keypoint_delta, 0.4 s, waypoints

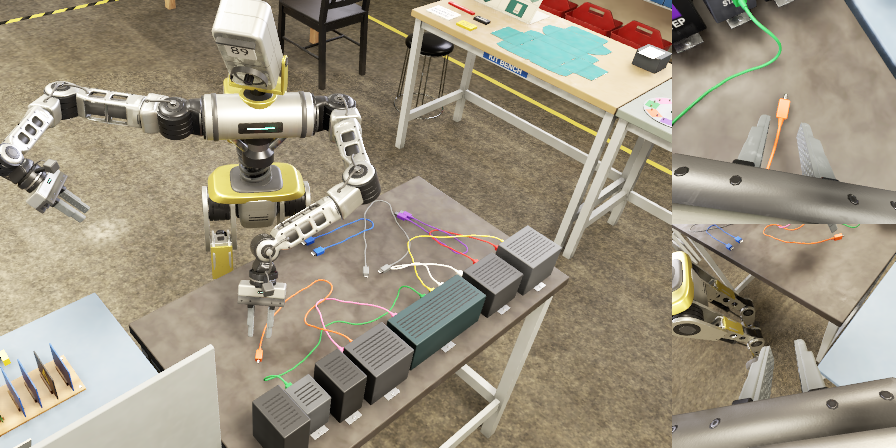R -549 1059 1226, 70 71 1, 1 0 -100, 26. L -92 1230 1019, -2 87 -50, -100 0 3, 33. Base. Camera 1289, 5 65 76, 100 -8 0

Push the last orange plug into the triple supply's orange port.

R500500500 L501542476502499499502499501
